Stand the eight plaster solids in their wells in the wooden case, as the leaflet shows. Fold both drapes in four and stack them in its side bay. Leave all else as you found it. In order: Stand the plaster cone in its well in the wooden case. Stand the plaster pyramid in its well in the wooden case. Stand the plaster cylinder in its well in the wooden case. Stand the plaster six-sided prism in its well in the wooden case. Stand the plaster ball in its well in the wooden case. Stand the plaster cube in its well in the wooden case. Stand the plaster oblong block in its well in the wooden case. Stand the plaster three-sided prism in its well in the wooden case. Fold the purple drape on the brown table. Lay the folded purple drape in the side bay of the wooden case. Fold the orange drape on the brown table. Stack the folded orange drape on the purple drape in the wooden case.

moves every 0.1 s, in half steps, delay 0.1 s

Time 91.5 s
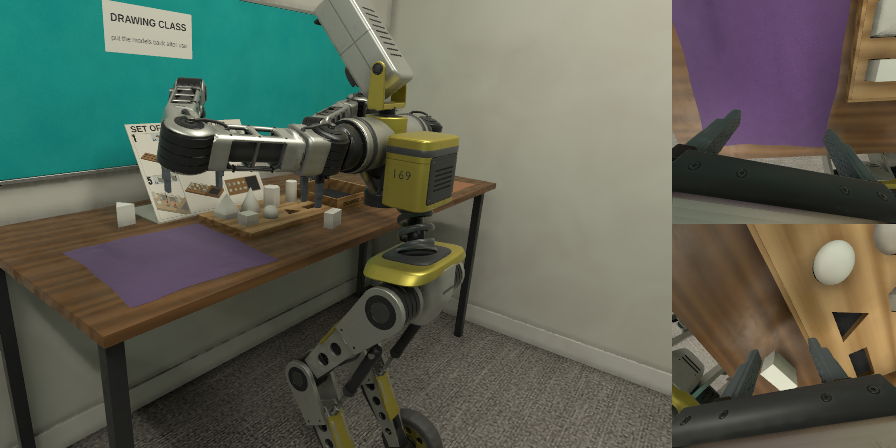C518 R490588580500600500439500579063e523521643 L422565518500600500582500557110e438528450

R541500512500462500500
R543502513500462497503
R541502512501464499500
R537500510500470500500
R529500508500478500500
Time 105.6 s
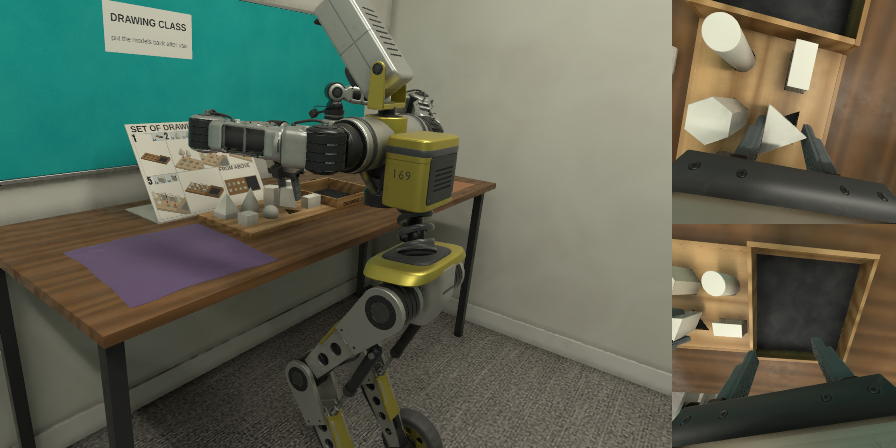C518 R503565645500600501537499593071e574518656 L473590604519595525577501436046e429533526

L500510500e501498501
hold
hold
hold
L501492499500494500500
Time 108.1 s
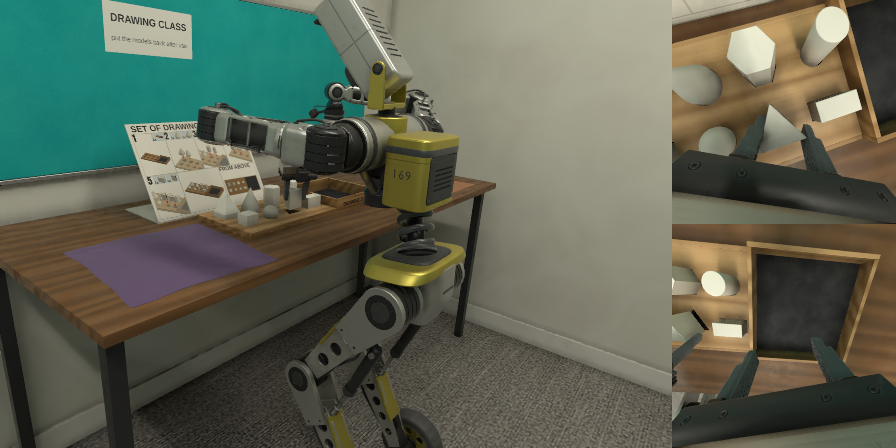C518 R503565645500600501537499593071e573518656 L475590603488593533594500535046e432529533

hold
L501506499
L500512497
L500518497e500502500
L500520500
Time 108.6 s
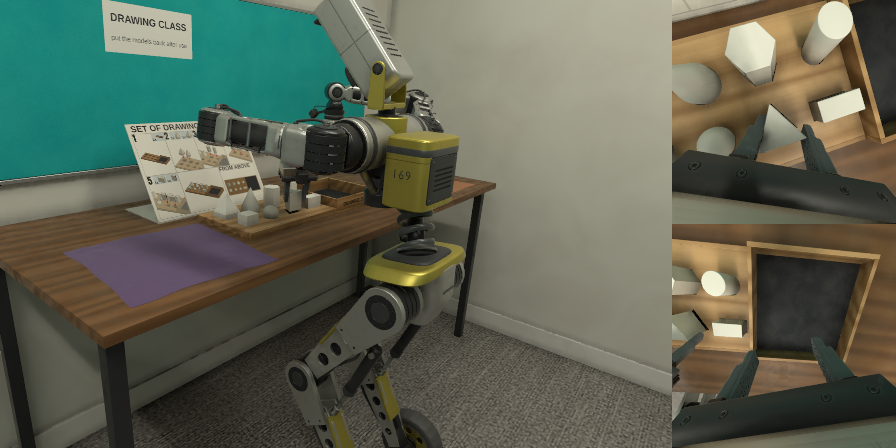C518 R503565645500600501537499593071e574518656 L475591603487593533594500535046e432529533

L501518501
L500516500
L499510499
hold
L500500500
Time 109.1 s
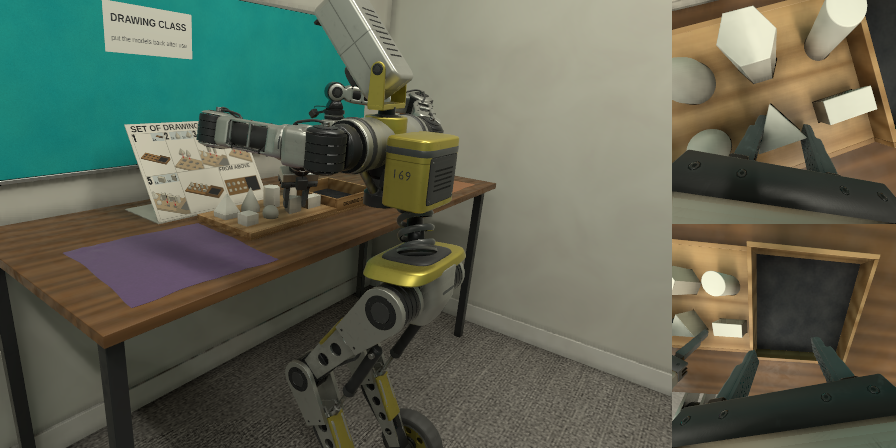C518 R503565645500600501537499593071e574518656 L475596603487593533594500535046e432531533

hold
L500500500499500501513
hold
hold
hold
L500496500
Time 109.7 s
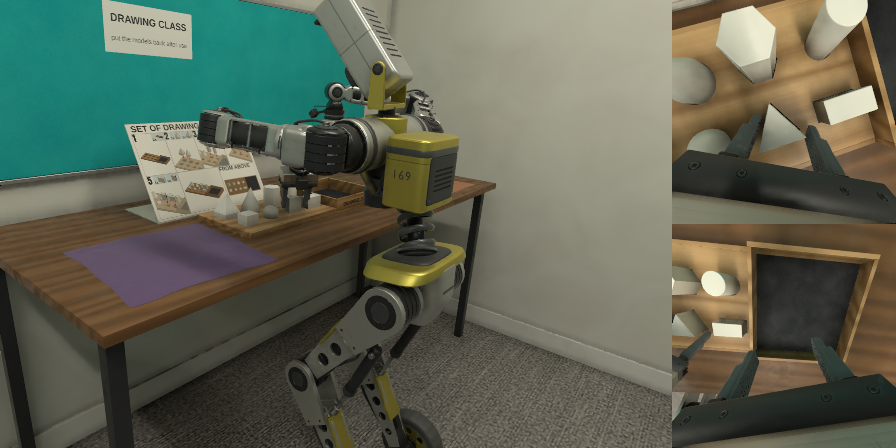C518 R503565645500600501537499593071e574518656 L475596603487594533594501535059e432531534

L500474500
L497450500
L484438493499502499500
L468440487497506500503
L463458487496518502500
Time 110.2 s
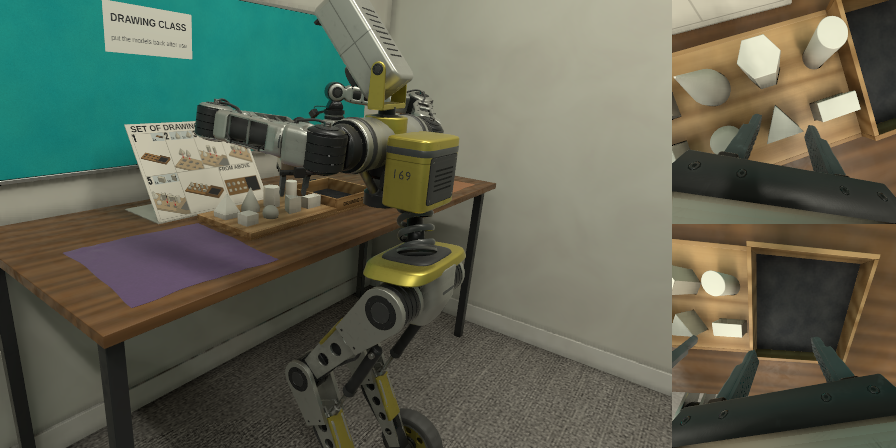C518 R503565645500600501537499593071e574518656 L472585602488594532594501534060e432526531

L466478487493530502500
L464488485492534503500e486490465
L460488484492534503503
L456488483492534503500
L451488482492534503500
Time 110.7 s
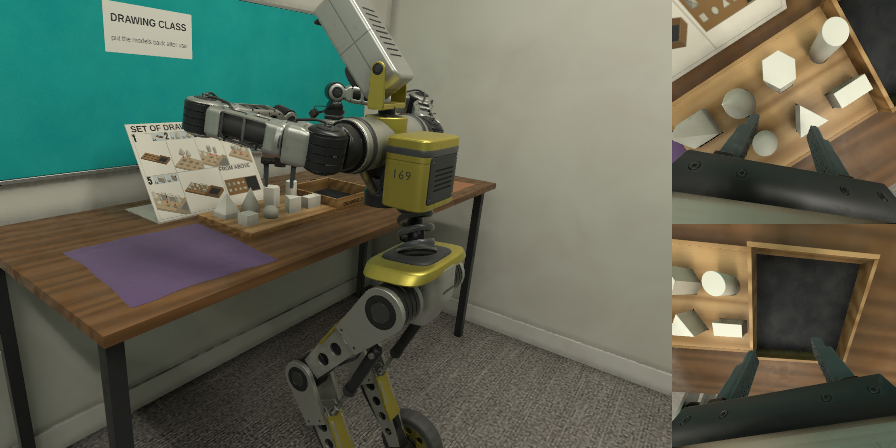C518 R503565645500600501537499593071e574518656 L462579597494596529600504507065e427523521

L450488480490534505500
L448488479490534505504
L448488479493534504500
L453488480493534504500
L463492484492526503500
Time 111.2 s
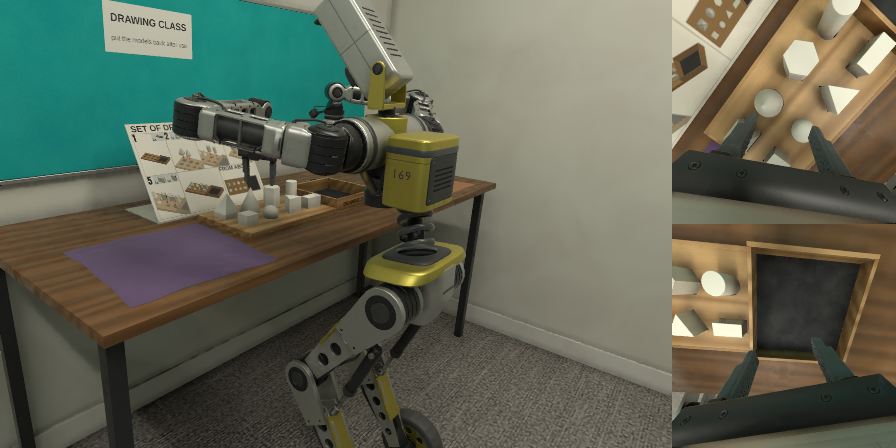C518 R503565645500600501537499593071e574518656 L448575592499597522596507474069e425523512

L474494489496518502500
L486496495
L494498497499502501500
hold
hold
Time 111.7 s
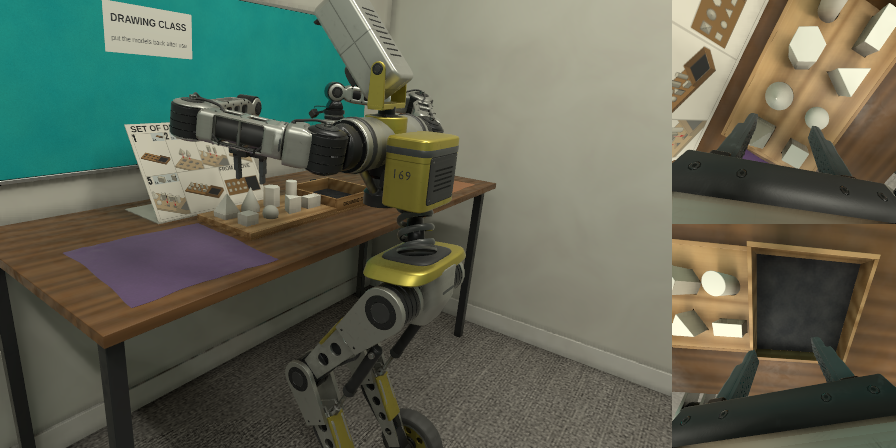C518 R503565645500600501537499593071e574518656 L443574590500598519593507463069e424523509

B499500500
B497500494
B492500482
L501500501 B485500468
R504500501 B479501456
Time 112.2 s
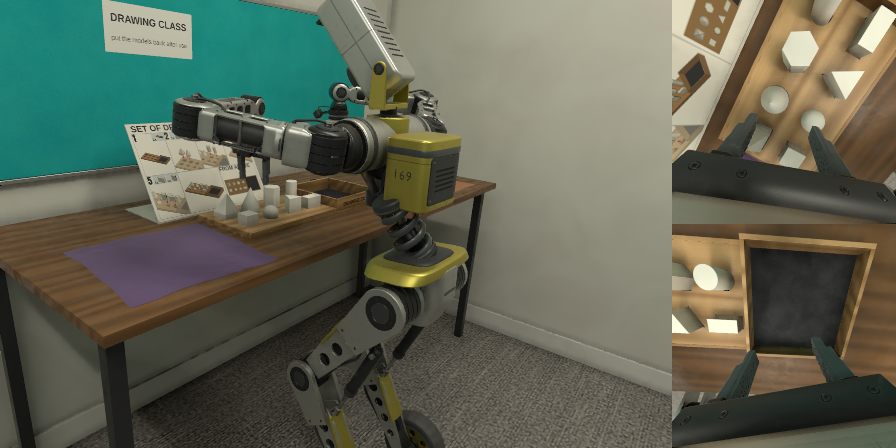C518 R509565645500600501540499592071e578518654 L447574592501598519591507460069e425523511

L504500501 B475501445
L501500501 B472502437
B469502431
R501498499 B467502427
B466502425
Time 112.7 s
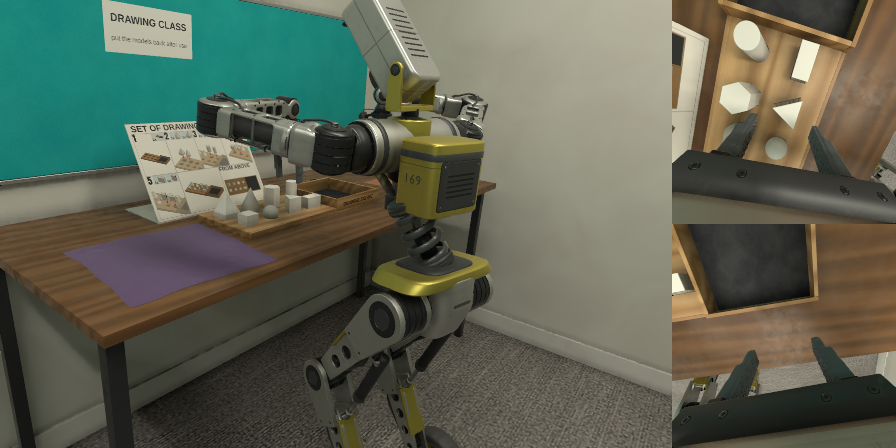C518 R546565639500600501560499580071e613518634 L474574601505598518580507440069e433523527

B466503426
R500500500 L500500500 B467502429
B470502435
B474502443
B479501452
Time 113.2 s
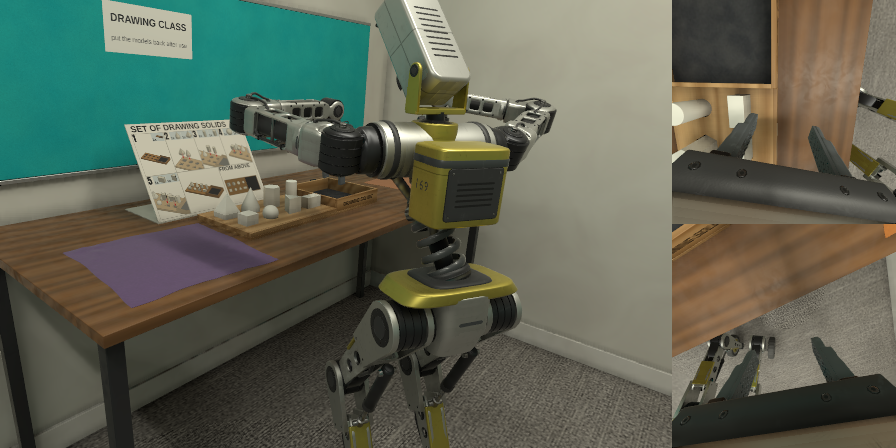C518 R587565621500600501579499562071e651518597 L507574604509598516561507421069e449523544

R497500500 B484500463
B489500476
L497500500 B495500490
R496500502 L496500499 B494500503
B486500515
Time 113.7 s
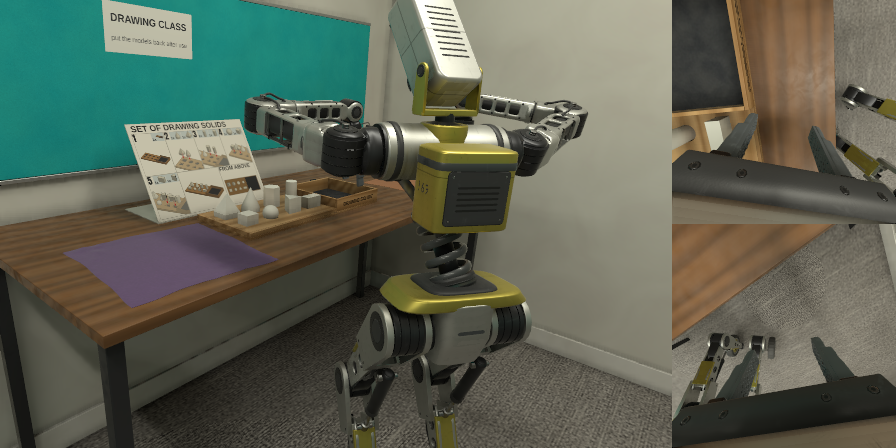C518 R600565611500600501584499554071e663518578 L519574602511598515553507416069e457523549

B472500526
R498498496 L498498496 B460499536
B450498545
B443497551
R500498500 B438497555
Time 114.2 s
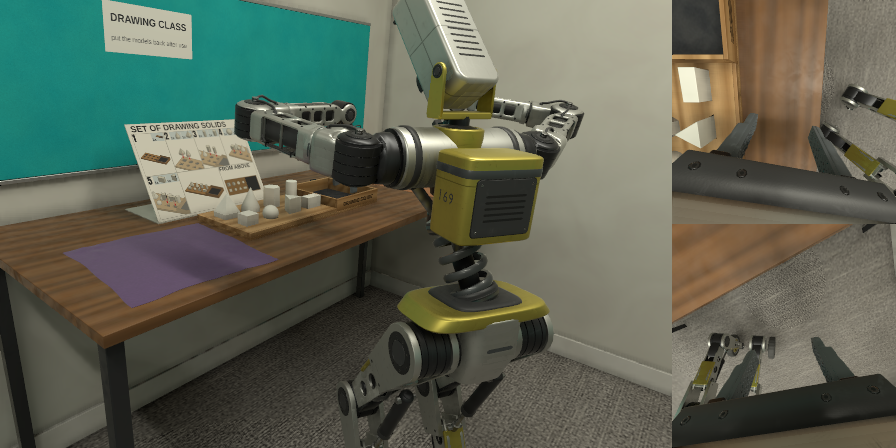C518 R591565597501600500577499564071e659518573 L512574577509598516563507423069e456523521

B437497557
B438497557
L500500500 B442497554
B449497548
B457498540
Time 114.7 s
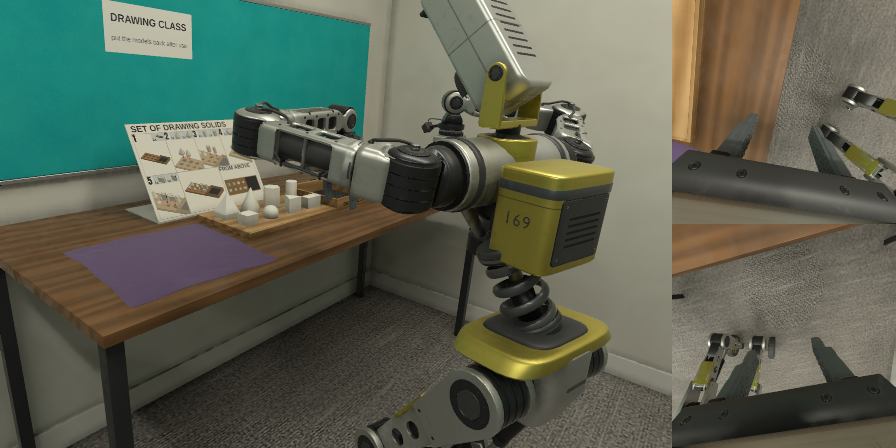C518 R582565569501600501562499579071e653518560 L509574533505598518578507438069e466523467

B468499530
B480499519
R501502501 L500502503 B492500508
L500502506
hold
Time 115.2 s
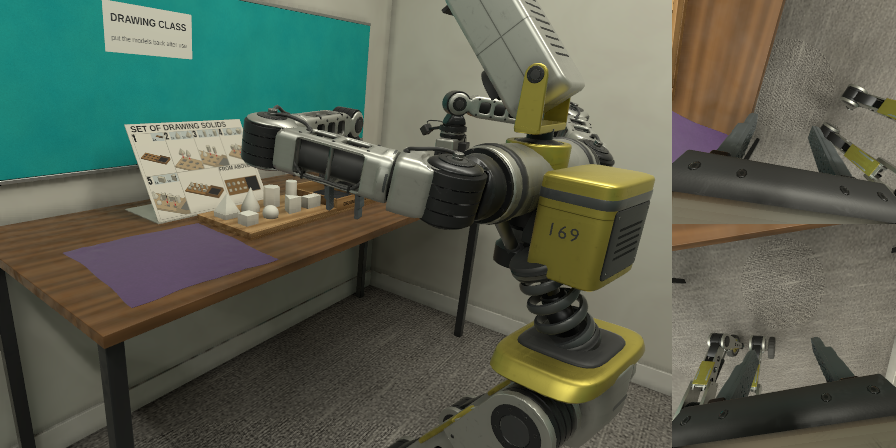C518 R580565558500600501555499583071e651518554 L510574517504598519583507445069e475523442

L500500500
hold
hold
hold
B503500502
B510500509
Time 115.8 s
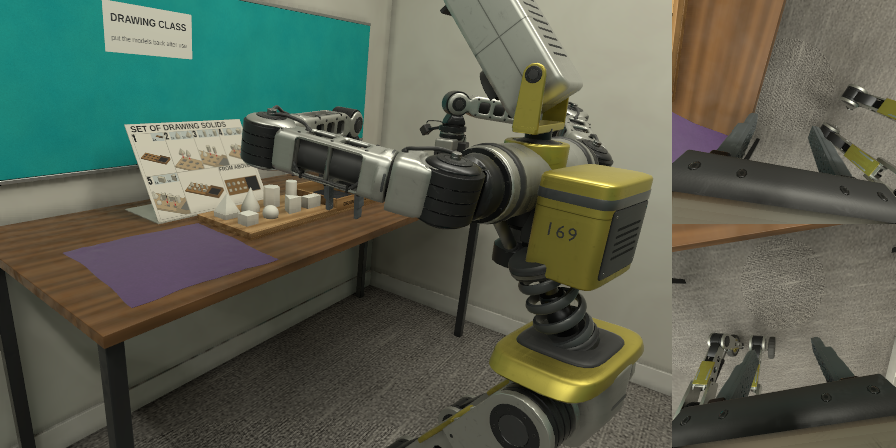C518 R580565559500600501555499583071e651518554 L510574517504598519583507444069e474523443

B520500519
B531501529
L497502500 B541502537
B549502545
R497500500 B556502551
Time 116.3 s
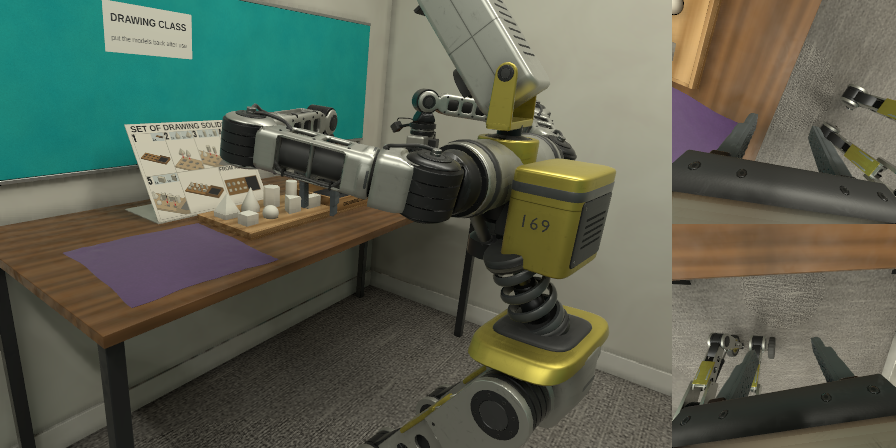C518 R558565568500600501547499588071e633518568 L492574520502598519588507453069e466523443

R497500500 B561503556
B564504560
B566504561
B566504561
B564503559
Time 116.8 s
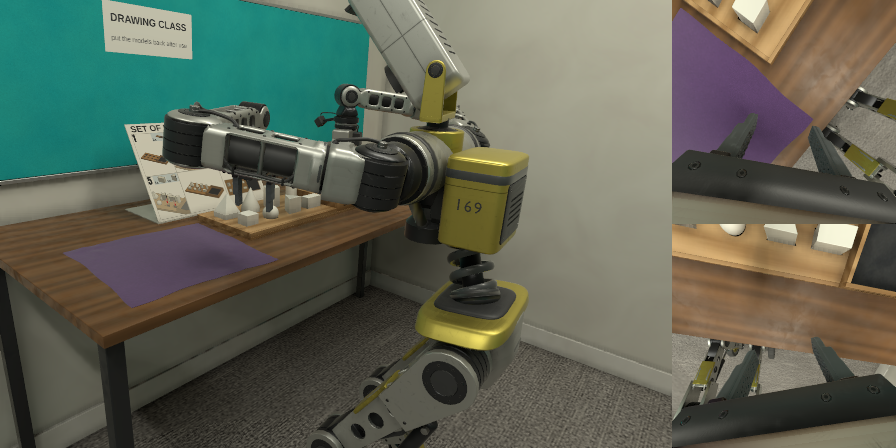C518 R505565581500600501526499597071e580518597 L452574520498598519596507473069e444523439

B560503556
B555503551
B548502545
B540501537
B530501528
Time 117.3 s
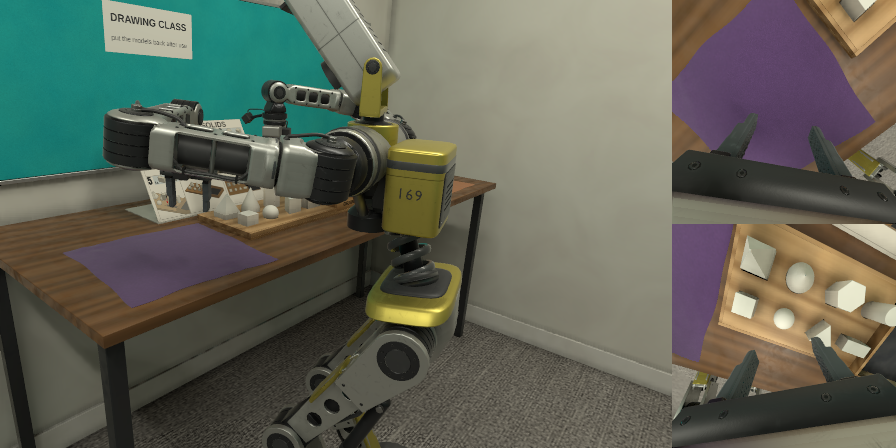C518 R458565583500600501507499600071e526518614 L418575512494598518599507493069e425523431

B520501519
B510500510
R504500501 L501498501
hold
hold
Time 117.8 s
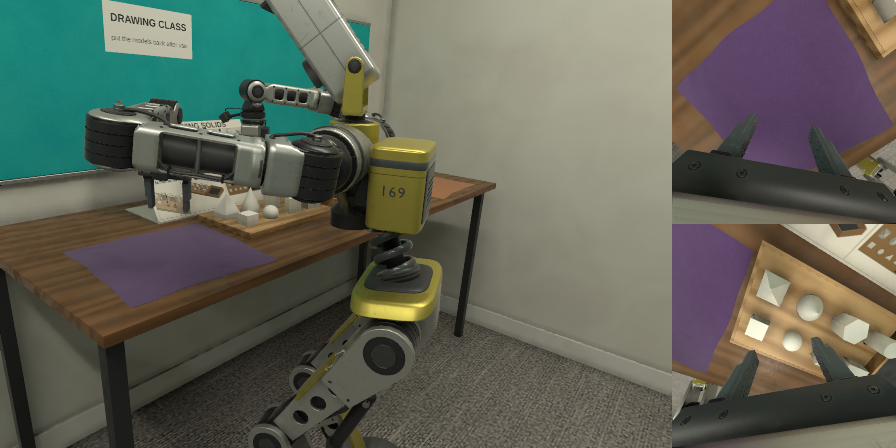C518 R447565582500600501502499600071e509518616 L410574509493598518600507498069e420523428

hold
hold
hold
R495506485500490500496 L490502490497508500500
R492514468500480500492 L478506479494516500495
R490520452500472500500 L467508468494524500500
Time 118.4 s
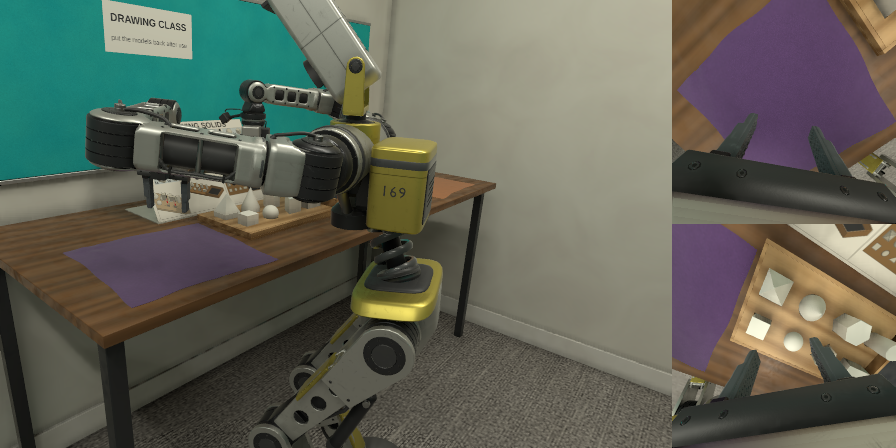C518 R446566580500600501497499600063e508518616 L408574508494598517600507493067e420523428

R487522444500468500496 L461510463493530499495
R486524440500464500500 L458510463492532500500
R486524440500464500496 L456510462492532500496
R487524441499464499500 L458510460492532500500
R487524441499464499496e455496477 L458510460492532500496
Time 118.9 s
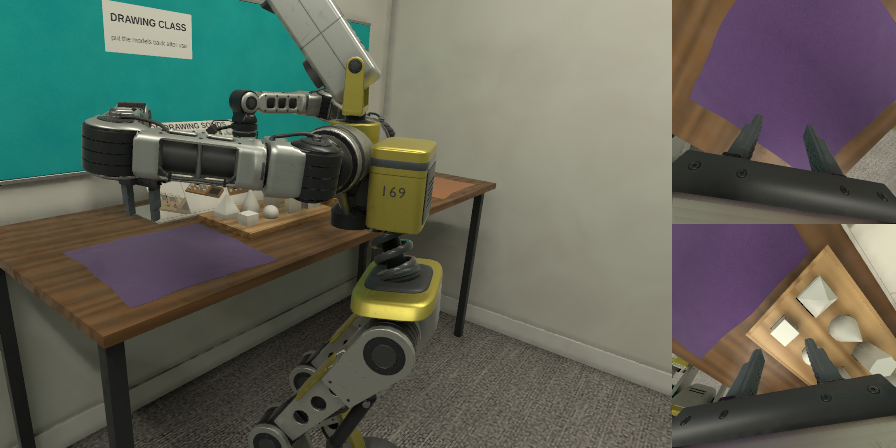C518 R443572564500600501466499594055e497519613 L397577498498599511594505465055e420526424

R486524440499464501500 L456510462490532502500
R486524440499464501496 L456510462490532502496
R487524441500466500500 L456510462492532500500
R487522444500468500500 L461510463492530500500e501494499
R490518455499474501500 L469508471494524500500e501494499
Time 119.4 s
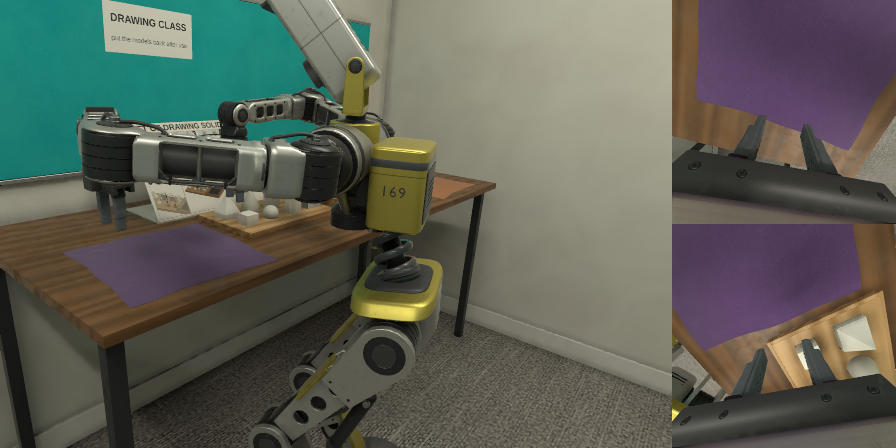C518 R439579548500600501437500577047e484519605 L386580487500600503579501439047e420528423

R492512471499480501500 L478502482496516502500
R497506486 L488502492497508500500
R498502496499498499497 L497500497
hold
R500500500500500500500
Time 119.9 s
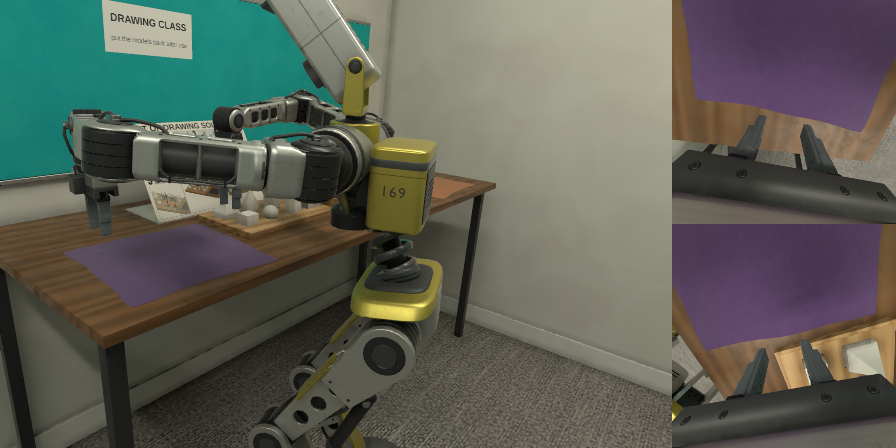C518 R437581542500600500428500569044e479521601 L382581484501600500572499431047e420527423

hold
hold
R500522500 L501522499
R500548500500498500500 L500548497500498503500
R500570500 L500572494
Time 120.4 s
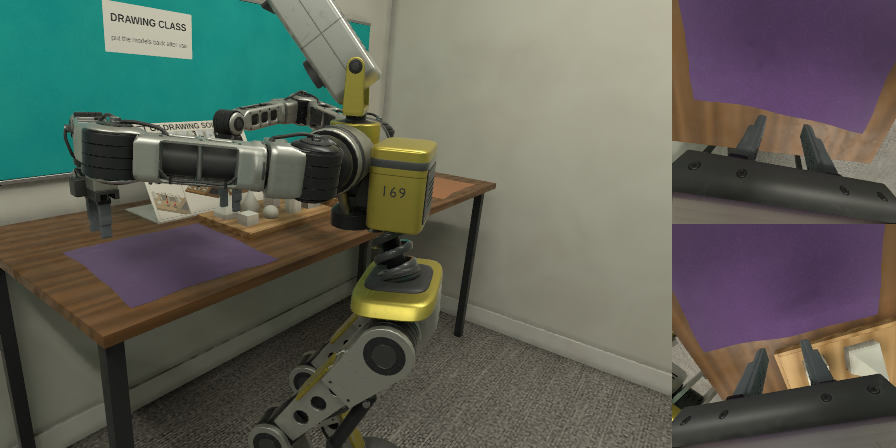C518 R438584542500600500428500569044e479522601 L382584484500600500572500431047e420528423

R500580500500498500500e490536496 L501582493500498500500
R500572500e491526495 L501574496
R499556501e496520499 L501556499
R499538501e497520500 L501538501
R500528500 L501526501
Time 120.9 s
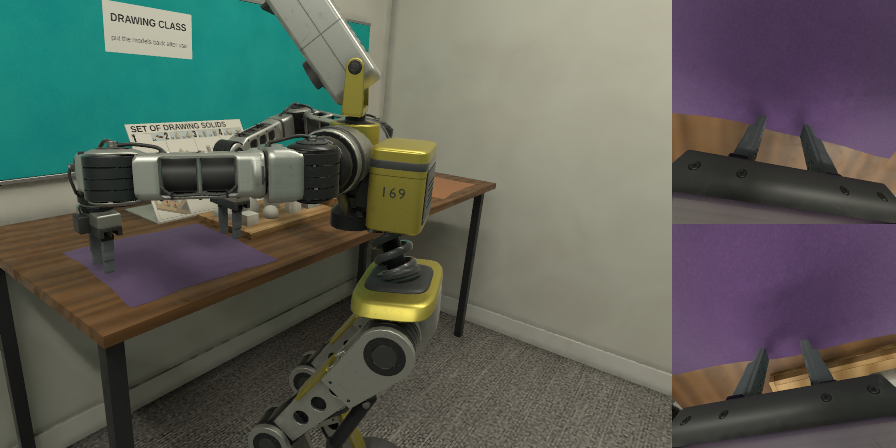C518 R437602543500600500427500568044e477530601 L382602483500600500573500432047e420536422

R500516500 L500516500
hold
R500504500500500500490 L499504499500500500490
R500504500500500500490 L499504499500500500490
R500504500500500500490 L499504499500500500490
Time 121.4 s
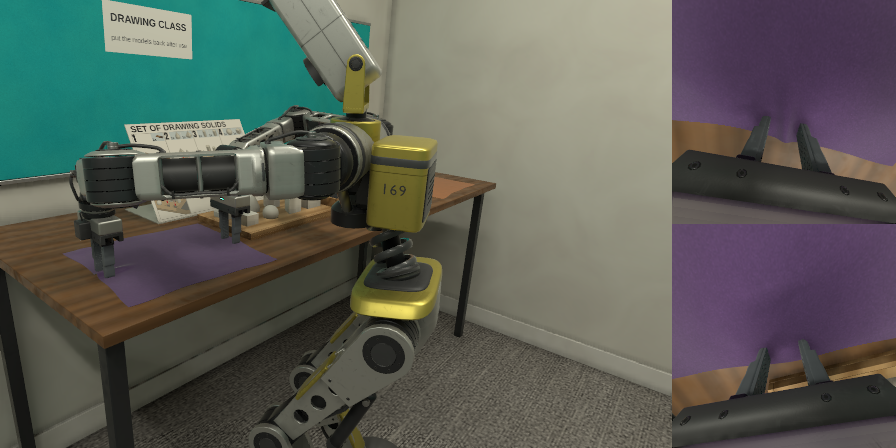C518 R437605542500600500427500568034e476532600 L382604483500600500573500432037e420537423

R500504500500500500490 L500504497500500500490
R501504501500500500490 L501504499500500500490
R501504501500500500490 L500504500500500500490
R501504501501500499490 L500504500500500500490
R500504500501500499493 L499504499500500500492
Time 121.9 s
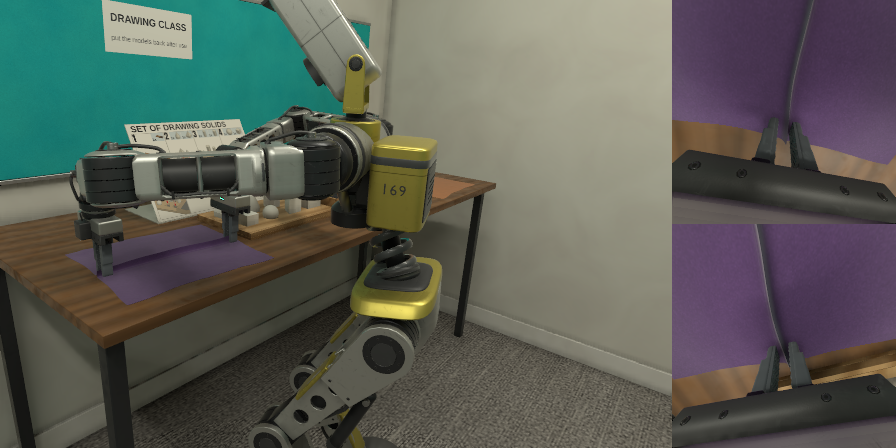C518 R437605542499600500427500568009e476532601 L382604483499600500573501432017e420537422

R500504500500500500495 L499504499500500500492
L500504500500500500495
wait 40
R501502501 L500502500
R500496500 L500496500
R500486500 L500486500
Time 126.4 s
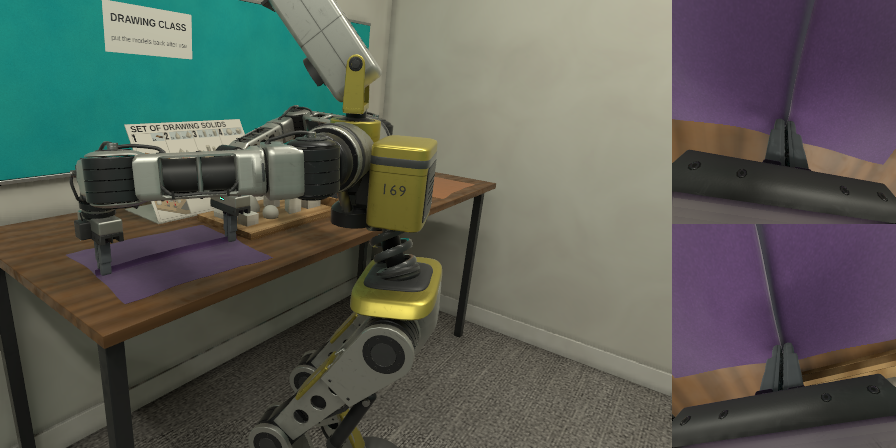C518 R437604542500600500427499568002e476532600 L382604483499600500573501432002e420537422

R500468500 L499470499
R501460501 L500460500
R501472501 L500472500
L500490500
hold
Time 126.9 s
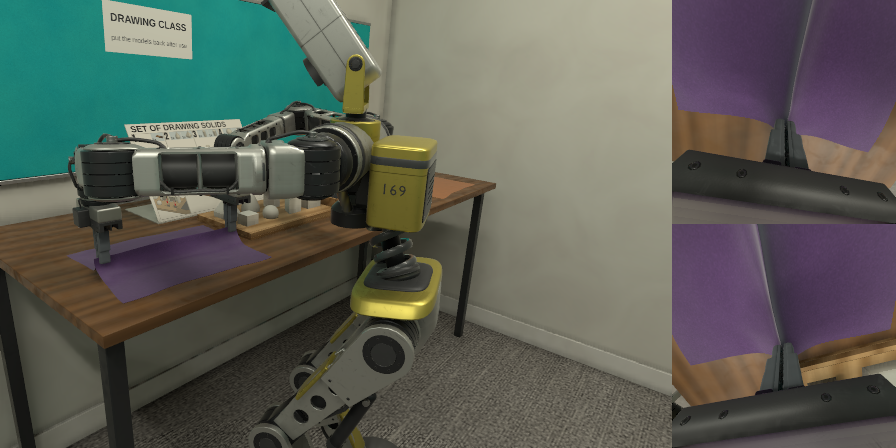C518 R438598542499600500427500568002e477529601 L382598483499600500573501432002e420535422

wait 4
R499502501
hold
hold
hold
R500474500 L499474499499498499500
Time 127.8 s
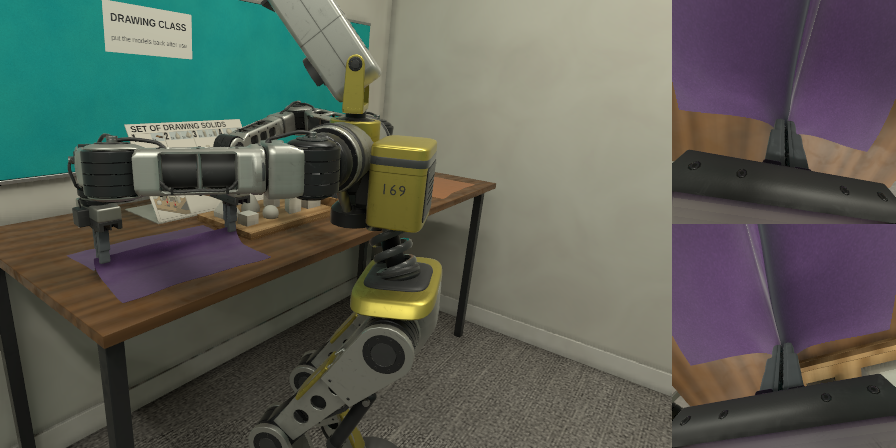C518 R437598543500600500427500568002e477529601 L382598483499600500573501432002e420535422

R500444500500500497500 L499446499
R499426501 L499426501
R497418503500500500500e508456497 L497420503
R497414503 L497414503e500456511
R496414504 L496412504
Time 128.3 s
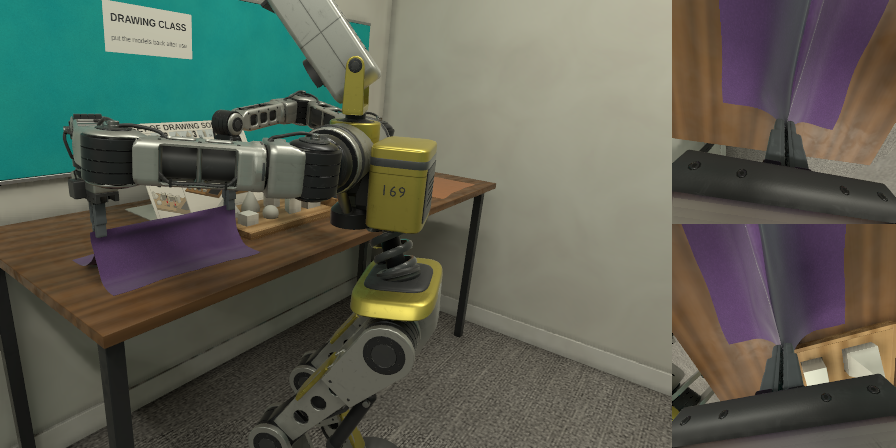C518 R437581543500600500427500568002e479522601 L382581483500600500574500432002e420529422

R492416509 L490414507
R483420515 L483422515
R467430529 L468430531
R457448539 L457448539
R470492529 L470492529500500500500
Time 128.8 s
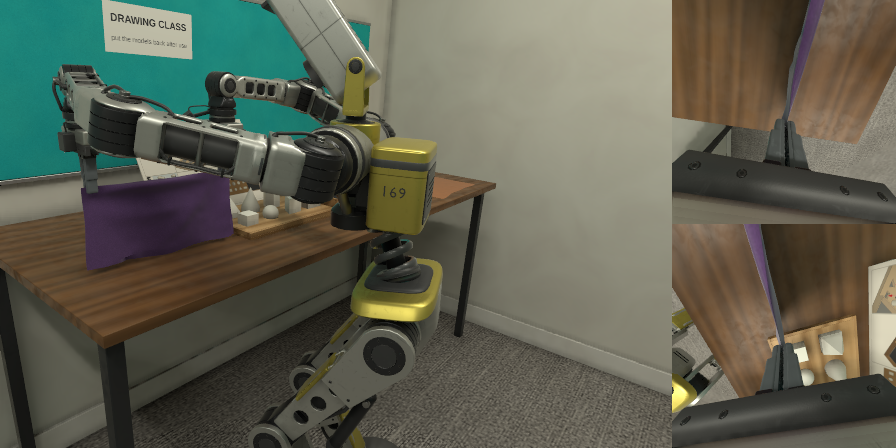C518 R431559548500600500427500568002e481513600 L376559488500600500574500432002e420519430

R492534509 L490534507
R511556488501500501500e500514506 L510556487501500501500
R525562477503500503500 L522562477503500503500
R533558471506500505500 L532558469506500505500e506522429
R536554468507500507500 L537554466506500505500e512518426
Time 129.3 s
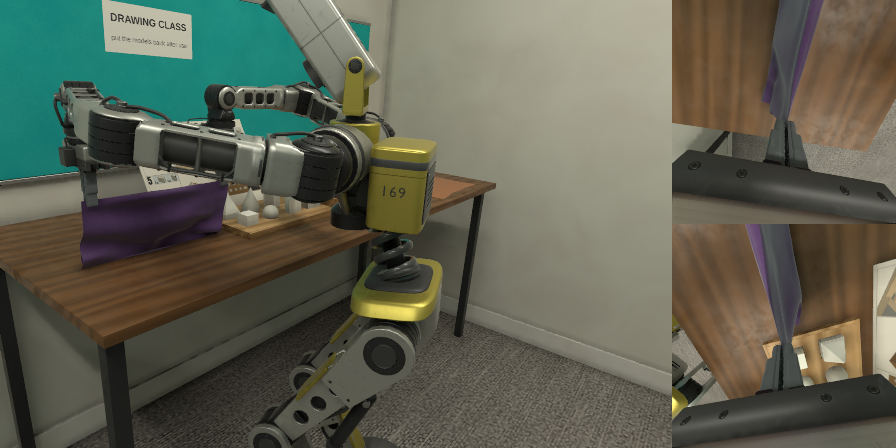C518 R432570547499600501426498568002e480515601 L377570487499600501574502432002e420522430

R539552465507500507500 L540552463506500505500
R539552465504500507500 L537552464507500507500
R537552464504500507500 L537552464507500507500
R537552464507500507500 L539552465507500507500
R539552465507500507500 L537552464507500507500
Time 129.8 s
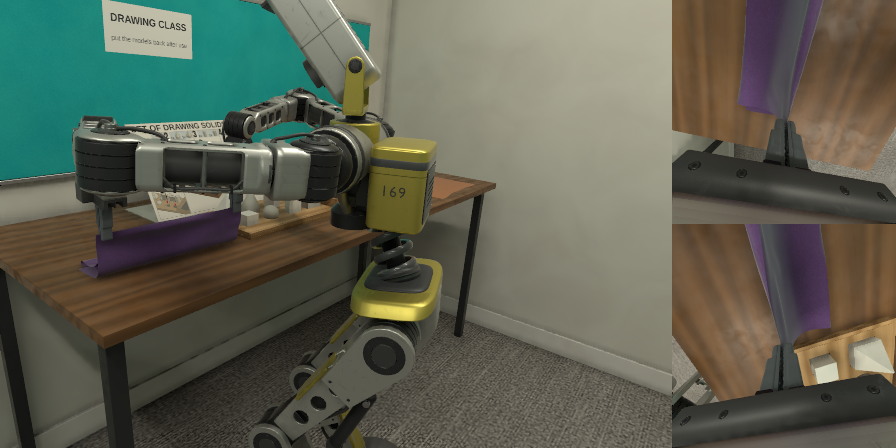C518 R443584537492599507427489567002e477519599 L388584478492599508573511433002e424529411

R539552465507500507500 L537552464506500505500
R537548466506500505500 L537548466506500505500
R536544468506500505500 L536544468506500505500
R532538469 L532538469
R529532472e476514470 L529532472
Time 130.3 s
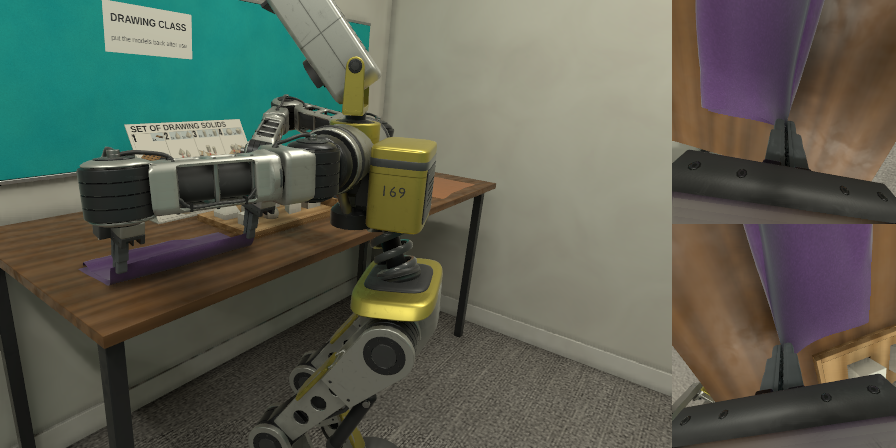C518 R453598528486598514428480566002e469524591 L398597468486598513572519434002e433535396

R526526478 L525526477500500500500
R522520480500500500522 L521522481500500500522
R514512488 L514512488
L504504496
hold
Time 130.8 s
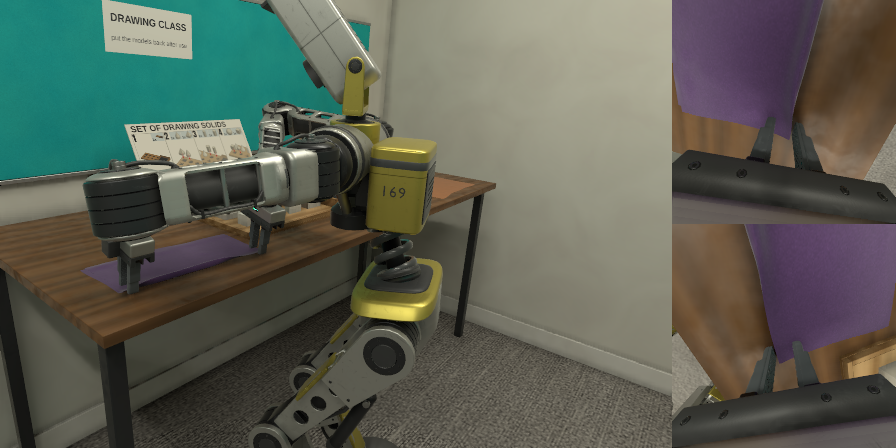C518 R458603523486598514428480567024e464528585 L403603463486598513572519434024e437537390

R499496501 L500496500
R496472499 L501472501e500484497
R493448499500498500503 L503448506500498500503
R483446498499488499500 L510446512500488500500
R470456497500478497505 L516458518500478497505
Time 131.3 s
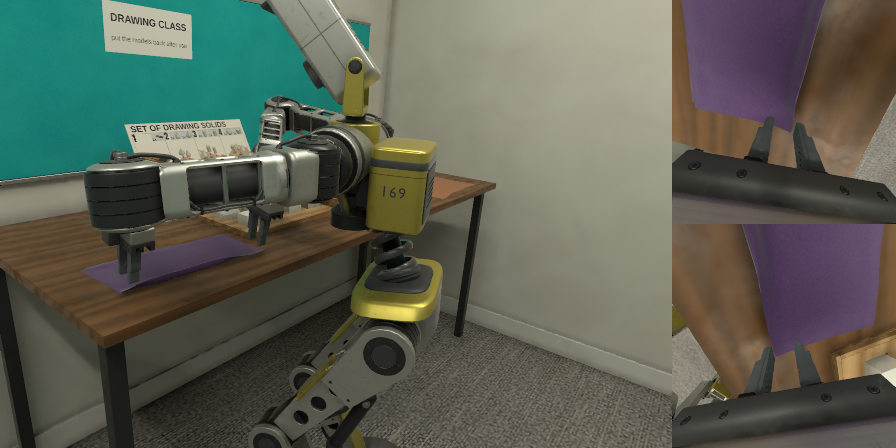C518 R457596523486598513427480565027e465525585 L403595464486598513573519435027e438535390

R465472497501470496500 L516474521500470494500
R463484495500466494504 L516484521500466494504
R460492495500464494500 L516492521500464494500
R459496494500462494505 L518494522500464494505
R457498493500462494500 L520496522500464494500
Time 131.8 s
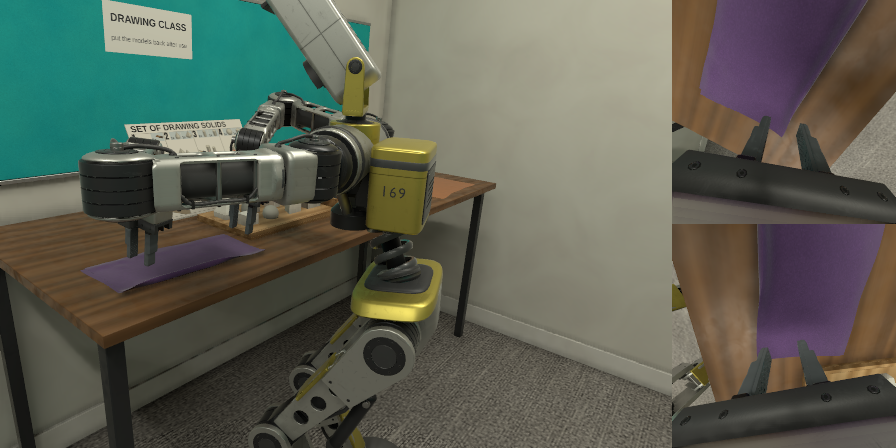C518 R447590522487599509410484540041e466521587 L408590470487599509590516460041e434532394

R456498494500464497504e496498493 L522496526501462496504
R456496494500464497500 L522498526500462494500
R457496496501462496505 L521498525500464494505
R457498496500462494500 L521498525500464494500
R455498496498464496505 L523498525500464494505e484494529
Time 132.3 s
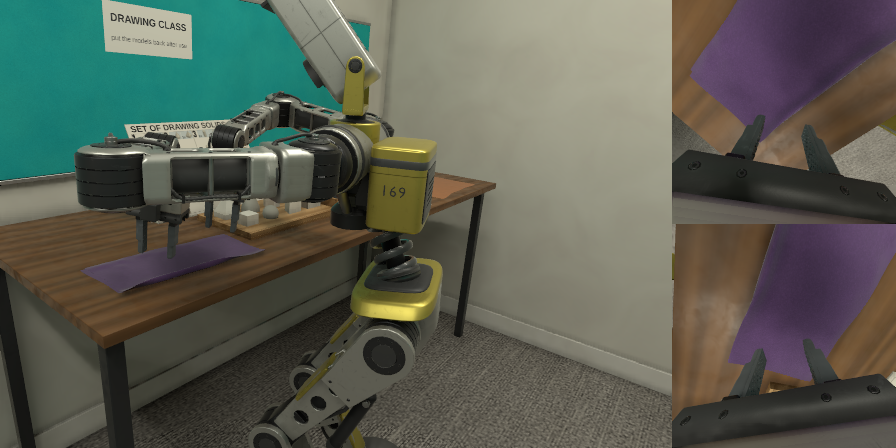C518 R435589520490599505401489506050e465522585 L414589477489599505599511494050e429532402

R456498494500464497500 L523498525500462494500e485492524
R457498496501462496504 L521498525501462496504e487494526
R457498496501462496500 L521498525501464496500
R457498496500464494505 L522498526500464494505
R456496494500464494500 L522496526501464493500
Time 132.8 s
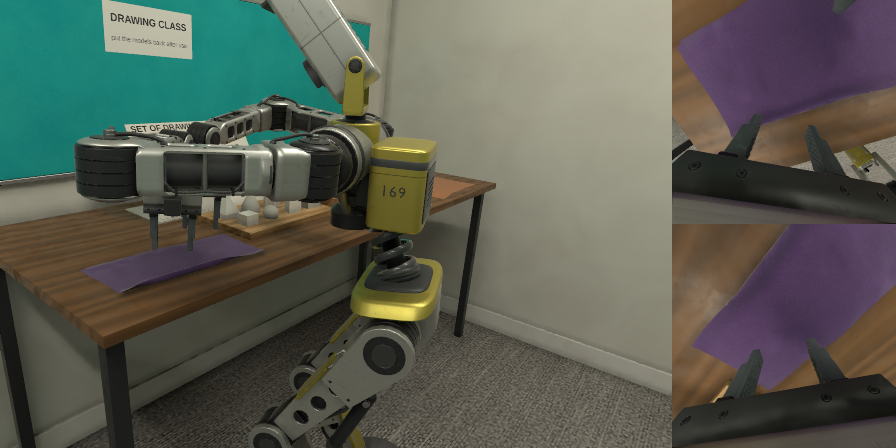C518 R423589519493600502404494472064e462524581 L420588483492600502596507528064e425531409

R456496494500462497504 L522498526501464493504
R457498496500462497500 L523498525500462494500
R457498496501464496505 L522496526500462494505
R457496496501464496500 L522496526501464496500
R460498495498466496500 L521498525501466496500
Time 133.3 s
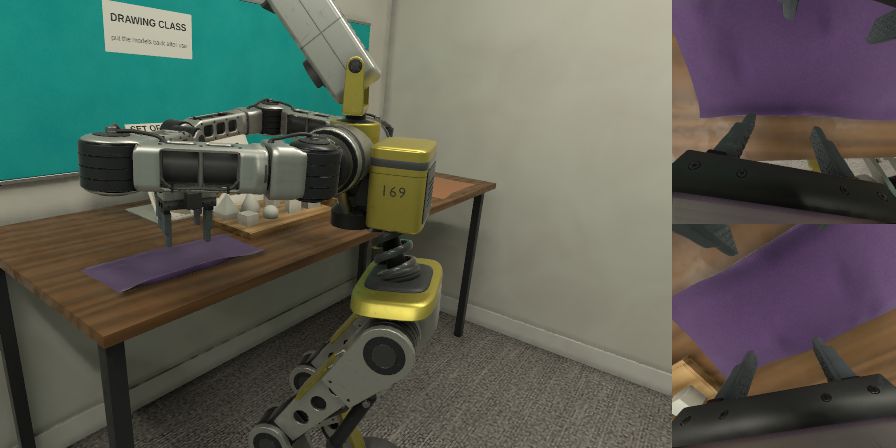C518 R411588518498600501419499441073e458527574 L426587491498600500580502560073e422531418

R469498498498472496500 L518498519500474497500
R479498499501480499500 L512498514500482497500
R487498499501490501500 L504500507500490497500
L501500501501496499503
R500500500500500500500
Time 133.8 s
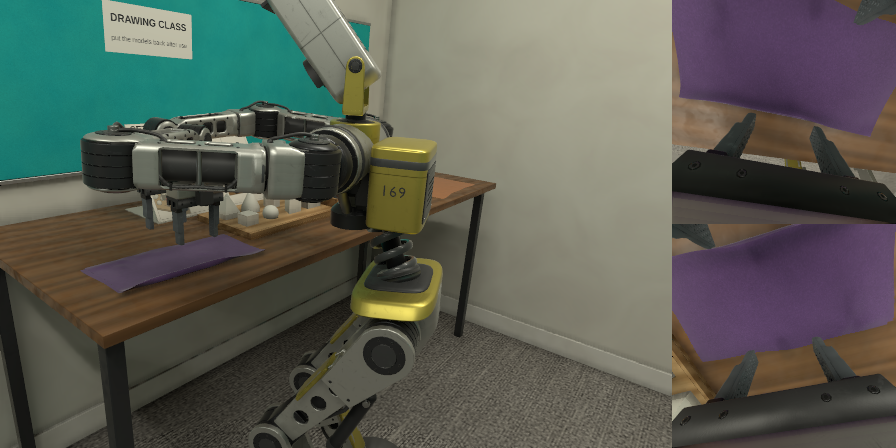C518 R405587517500600501432500426073e456528568 L429587495500600500568500574074e420531423

L500500500500500500500
R500500500
hold
hold
R489526506e500510497 L492526503500502500484e499504504
R480552509e498522493 L485552508500502500480
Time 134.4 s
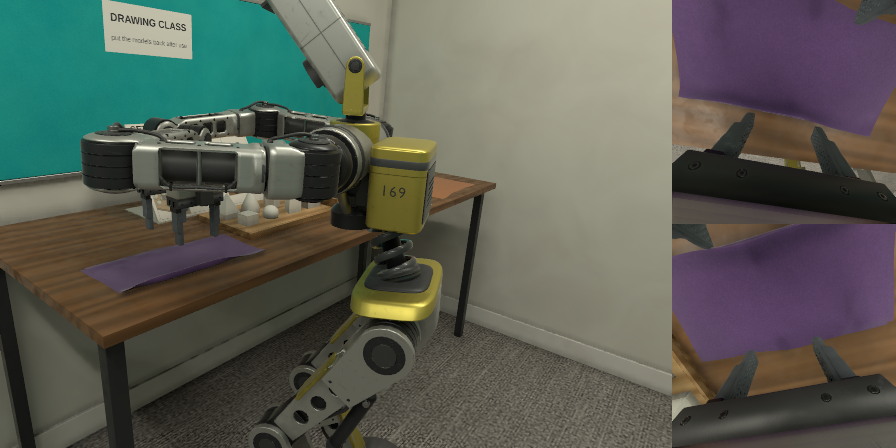C518 R405587517500600501432500427073e456528568 L429587495500600500567500574076e420531423

R483566509499502499500e497534494 L485564508500502500500
R489566506e500534494 L492564503
R494554503499500501500 L497552500
R499536501 L499536501
R500516500 L499516501
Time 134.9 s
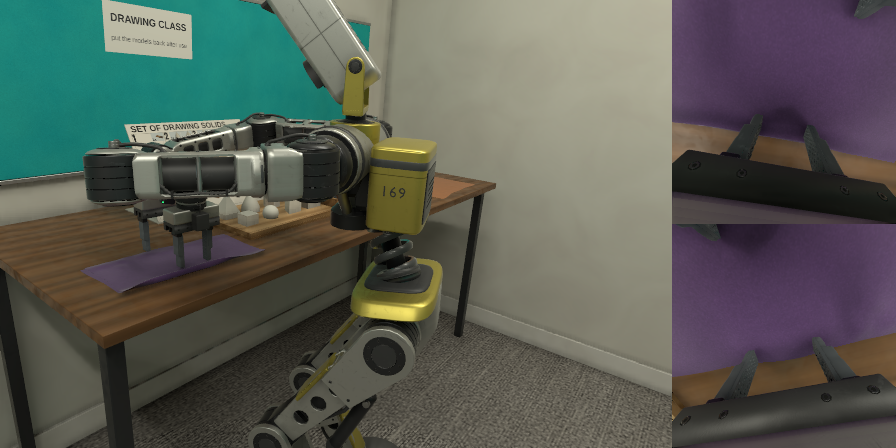C518 R401603519500600500432500427073e455536566 L426602496500600500568500573056e420537424

L500506500
hold
hold
R500504500500500500490 L501502499499500499490
R500504500500500500490 L501502499499500499490
R500504500500500500490 L501502499500500500490
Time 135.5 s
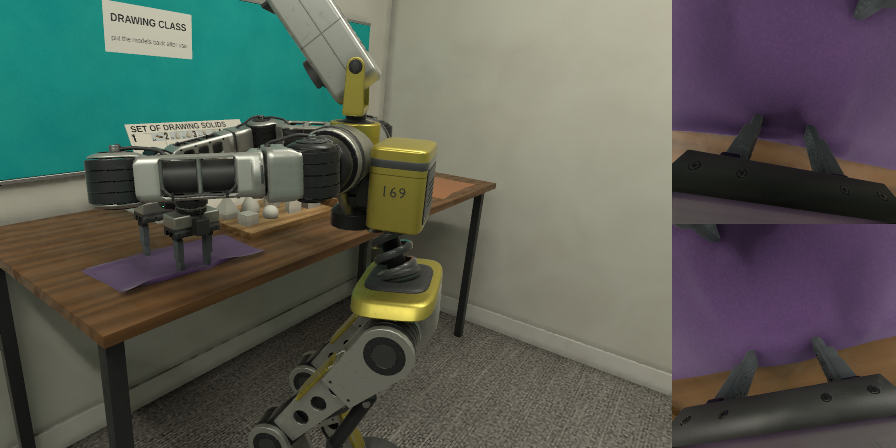C518 R401604519500600500432500427065e455537565 L426604496500600500568500573051e420538425

R500504500500500500490 L500502500500500500490
R500504500500500500490 L500502500500500500490
R500504500500500500490 L500502500500500500490
R500504500500500500490 L501502499500500500490
R500504500500500500490 L500502497499500499490
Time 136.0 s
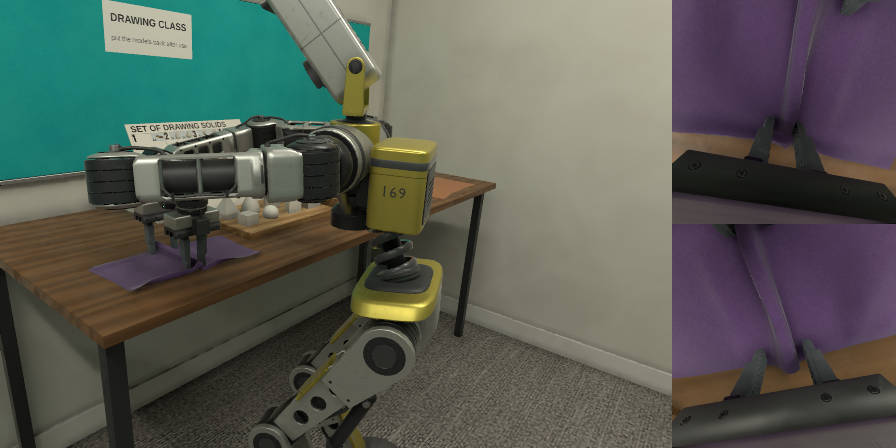C518 R401604519500600500432500427043e455537565 L426604496500600500568500573026e420538425

R500504500500500500490 L499502499499500499490
R500504500500500500490 L500502500500500500492
R500504500500500500490 L501502499500500500494
R500504500500500500490 L501502499500500500494
R500504500500500500490
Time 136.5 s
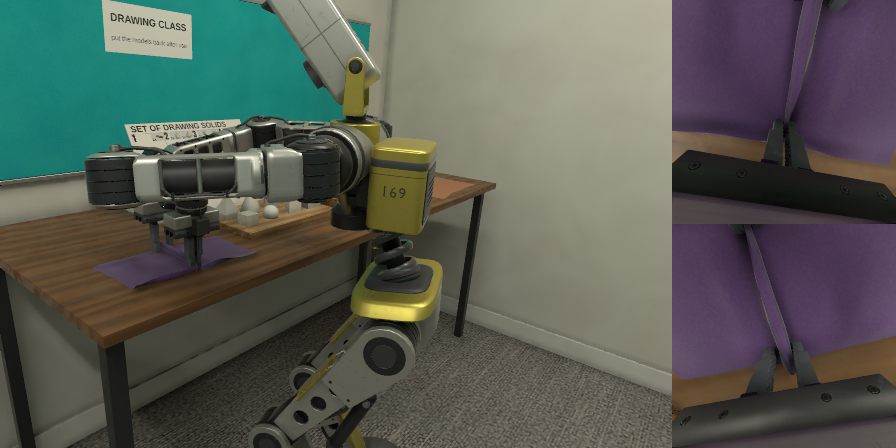C518 R401604519500600500432500427024e455537565 L426604496500600500569500573004e420538425

R500504500500500500491
R501504501500500500493
R501504501500500500493
R500504500500500500494
R500504500499500499494
